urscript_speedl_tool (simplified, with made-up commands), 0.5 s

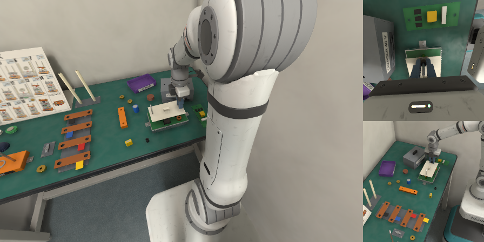R -7 473 497, 0 100 0, 34 0 -94, 14. Camera 555, 0 77 64, 100 0 0

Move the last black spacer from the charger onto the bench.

speedl(in_tool([0.000, 0.000, -0.054, 0.00, 0.00, 0.00]), a=5)
rq_move(255)
